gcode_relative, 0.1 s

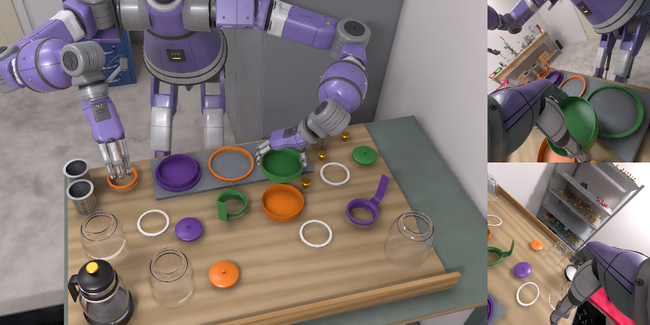R 540 -60 277, 0 0 -100, 91 42 0, 96, tips 15 -12 123, 21 106 124, 4 106 125, -13 107 122. L 382 320 96, 0 -3 -100, 20 98 -3, 96, tips 15 14 122, 22 -106 124, 4 -107 125, -13 -103 121. Base. Camera 1328 247 1125, -67 -2 -74, -3 100 0

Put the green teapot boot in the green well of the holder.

T2 G91 G1 X-20.7 Y2.1 Z-3.1 A-0.2 B-0.1 C-3.3 S90.3
